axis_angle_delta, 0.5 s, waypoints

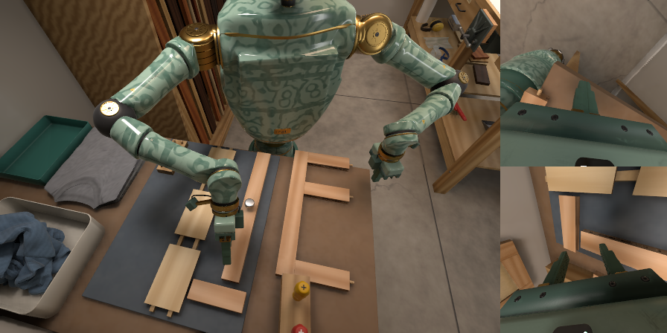R 559 -210 904, 54 -6 -84, -84 -1 -54, 58. L 338 293 844, 1 4 -100, 100 5 1, 0. Base. Camera 785 -146 1569, -60 2 -80, 8 100 -3

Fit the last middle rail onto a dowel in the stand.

right position: 7.1 -4.5 -0.3; rotation: 0.87 0.49 -0.12 33.5
left position: 0.0 0.0 0.0
base: 0.0 0.0 0.0
